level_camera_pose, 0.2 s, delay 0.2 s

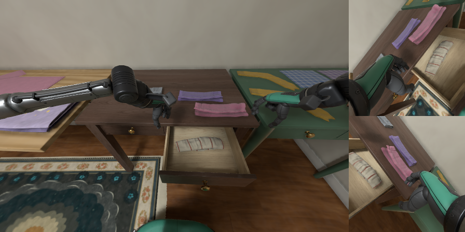R 331 333 309, -1 100 2, -36 -2 93, 56, tips 15 11 124, 24 82 125, 6 82 125, -10 40 66, -21 39 59. L -56 331 305, 0 100 -7, -42 -6 -90, 46, tips 15 -16 124, 21 -78 126, 4 -77 125, -12 -78 122, -28 -80 109. Base. Head 3 32. Camera 1198, -2 71 70, 100 3 0
R583583327499600502464498593056t500500500i500500500m500500500r500500500l500500500 L486583326500600493458494410046t500500500i500500500m500500500r500500500l500500500 B500500500 E500500

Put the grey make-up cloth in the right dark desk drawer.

R583583327502600502464499593056 L484583327500600493457493410046
